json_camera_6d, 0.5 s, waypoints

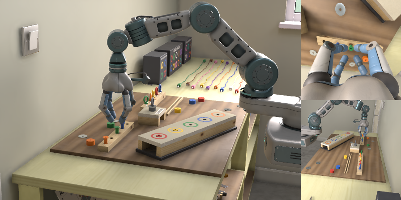R -113 57 1660, -2 96 28, -79 15 -60, 31, tips 0 -25 157, 25 0 157, 0 25 157, -25 0 157. Base. Camera 614, 3 -96 -28
{"arm": {"position": [-0.113, 0.057, 1.660], "rotation": [0.616, 0.234, -0.752, -0.787, 0.153, -0.597], "gripper": 0.031, "thumb": [0.000, -0.025, 0.157], "index": [0.025, 0.000, 0.157], "middle": [0.000, 0.025, 0.157], "ring": [-0.025, 0.000, 0.157]}, "base": [0.000, 0.000, 0.000]}

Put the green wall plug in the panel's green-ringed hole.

{"arm": {"position": [-0.114, 0.091, 1.670], "rotation": [0.616, 0.235, -0.752, -0.787, 0.153, -0.597], "gripper": 0.031, "thumb": [0.000, -0.025, 0.157], "index": [0.025, 0.000, 0.157], "middle": [0.000, 0.025, 0.157], "ring": [-0.025, 0.000, 0.157]}, "base": [0.000, 0.000, 0.000]}
